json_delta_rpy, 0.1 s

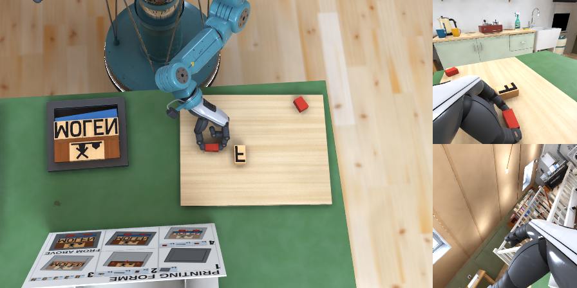R 550 -9 529, 64 77 1, 77 -64 1, 96, tips 15 -12 123, 21 106 124, 4 106 125. L 476 407 30, 55 27 -79, 43 -90 0, 19, tips 15 -22 124, 15 -67 125, 6 -44 71. Base. Camera 906 518 1492, -29 -7 -96, -42 91 6

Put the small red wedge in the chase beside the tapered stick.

{"left": {"position": {"x": -0.1, "y": -0.1, "z": 2.0}, "grip": 0.04}}
